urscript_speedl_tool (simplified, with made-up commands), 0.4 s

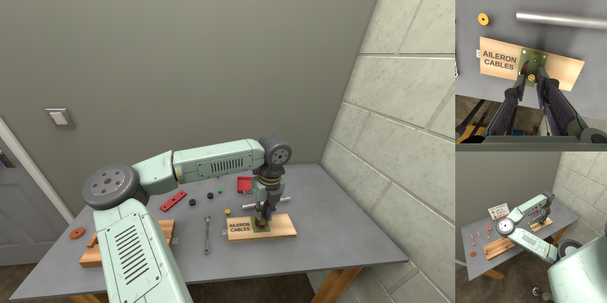R 118 456 362, 0 100 0, 95 0 30, 20. Base. Camera 549, 0 51 86, 100 0 0

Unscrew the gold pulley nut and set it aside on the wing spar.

speedl(in_tool([0.004, -0.009, 0.002, 0.00, 0.00, 1.96]), a=5)
rq_move(212)
set_base([0.000, 0.000, 0.000])
